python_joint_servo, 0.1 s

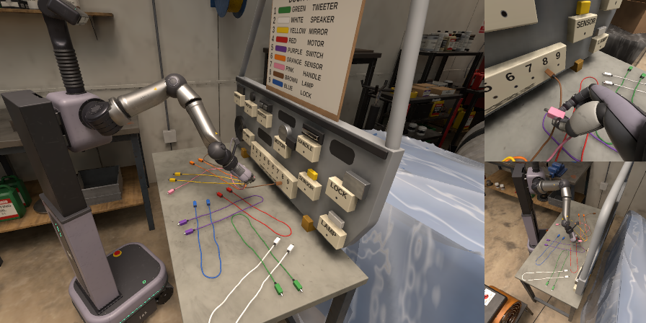R joints 120 24 -53 97 -53 34 140, 412 -581 119, 66 13 -74, -9 -97 -24, 3, tips 12 28 104, 13 50 105, 6 38 53, -8 36 47. Torso joints 810. Base. Camera -294 -1093 673, 69 54 -48, 63 -77 3
arm.servo_j([2.089, 0.414, -0.923, 1.685, -0.929, 0.587, 2.438])
arm.gripper.move(0.003)
arm.move_thumb(0.012, 0.028, 0.104)
arm.move_index(0.013, 0.050, 0.105)
arm.move_middle(0.006, 0.038, 0.053)
arm.move_ring(-0.008, 0.036, 0.047)
torso.move(0.810)
base.move(0.000, 0.000, 0.000)

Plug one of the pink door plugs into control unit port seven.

arm.servo_j([2.092, 0.398, -0.874, 1.634, -0.887, 0.388, 2.569])
arm.gripper.move(0.000)
arm.move_thumb(0.012, 0.035, 0.102)
arm.move_index(0.014, 0.041, 0.102)
arm.move_middle(0.006, 0.038, 0.052)
arm.move_ring(-0.008, 0.037, 0.047)
